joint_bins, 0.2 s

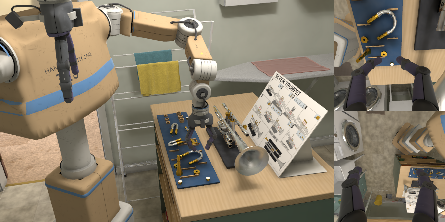R joints 163 27 -124 106 -84 61 28, 297 -260 568, 0 0 -100, -57 82 0, 126, tips 0 -74 146, 0 74 147. L joints 77 31 -107 89 -66 -11 0, 376 259 115, 0 1 -100, 84 54 0, 33, tips 0 25 146, 0 -25 146. Torso joints 718. Base. Camera 728 -716 784, -40 80 -44, 91 42 -6

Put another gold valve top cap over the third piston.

128 128 128 128 128 128 128 255 128 128 128 128 128 128 114 113 129 111 134 122 146 66 128 128 128 128 128 128 128 128 128 128
